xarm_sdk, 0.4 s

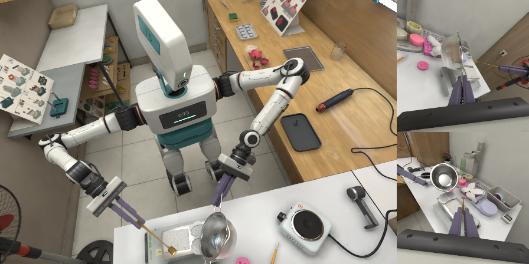R 503 -273 237, 67 47 -58, 57 -82 0, 8. L 516 -6 198, 50 -73 -46, -36 -66 66, 3. Base. Camera 781 -63 990, -59 10 -80, 32 94 -12
right.set_servo_cartesian([503.0, -273.3, 237.1, -179.8, -54.7, 34.7])
right.set_gripper_position(56)
left.set_servo_cartesian([515.8, -5.6, 197.8, 125.2, -36.5, 11.5])
left.set_gripper_position(23)
base.move(0.0, 0.0, 0.0)

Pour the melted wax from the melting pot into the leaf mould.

right.set_servo_cartesian([506.4, -257.3, 237.4, -179.8, -54.7, 35.2])
right.set_gripper_position(3)
left.set_servo_cartesian([520.5, 38.7, 209.0, 112.5, -25.5, 18.2])
left.set_gripper_position(3)
base.move(0.0, 0.1, 0.0)
